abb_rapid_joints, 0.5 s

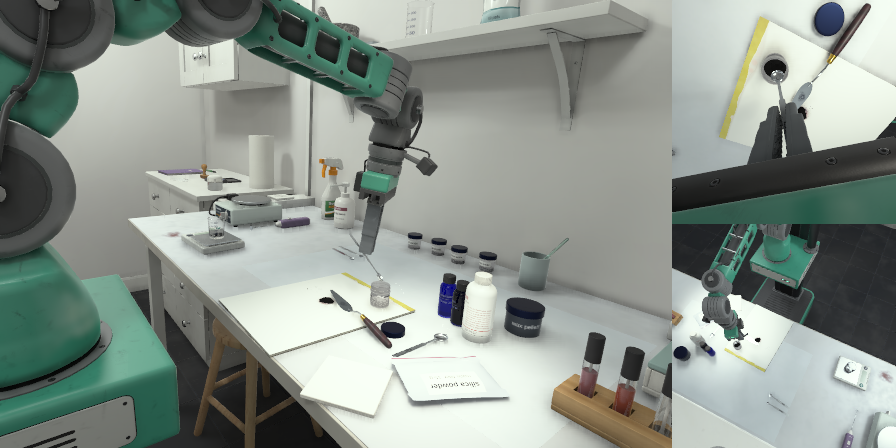R joints -3 19 41 51 -21 73 78, 591 83 122, -10 10 -99, -82 -58 2, 8. Torso joints 446. Camera 84 -476 348, 59 77 -24, 80 -60 4
MoveAbsJ [-2.9,18.9,41.0,51.5,-21.4,72.8,77.9], vmax, fine, tool0;
g_MoveTo 7.5;
Set_torso [446.3];

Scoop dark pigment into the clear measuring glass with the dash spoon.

MoveAbsJ [4.0,38.4,21.1,51.8,-51.0,74.5,99.5], vmax, fine, tool0;
g_MoveTo 0.2;
